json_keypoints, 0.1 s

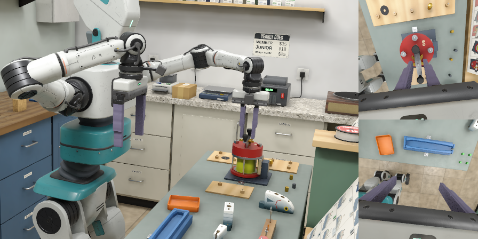R 320 -340 272, 0 0 -100, 0 -100 0, 128. L 550 217 175, 0 0 -100, 100 3 0, 30. Base. Camera 877 -1585 654, -31 92 -23, 94 33 5
{"right": {"points": [319.8, -339.4, 391.6, 320.1, -265.8, 271.4, 320.0, -413.8, 271.8]}, "left": {"points": [550.0, 217.0, 295.0, 575.6, 218.0, 175.1, 525.1, 216.6, 174.9]}, "base": [0.0, 0.0, 0.000]}

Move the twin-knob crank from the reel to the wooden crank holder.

{"right": {"points": [319.8, -339.4, 391.3, 320.1, -265.8, 271.1, 319.9, -413.8, 271.5]}, "left": {"points": [549.9, 217.1, 289.0, 575.6, 218.0, 169.1, 525.1, 216.7, 168.9]}, "base": [0.1, 0.0, 0.000]}
